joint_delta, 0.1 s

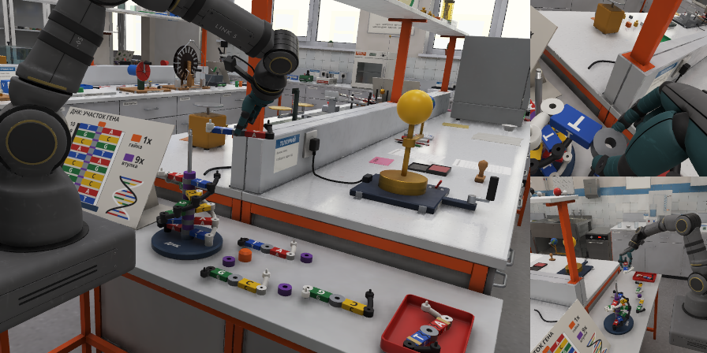R joints 33 17 -1 97 47 70 -66, 463 -106 316, -15 39 -91, 93 36 0, 16, tips 13 19 104, 13 58 105, 5 38 53. Torso joints 573. Base. Camera -341 -646 487, 83 49 -27, 52 -85 7

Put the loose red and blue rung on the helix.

R429476547505488480547485t500512498i502489497m500500500 B500500500
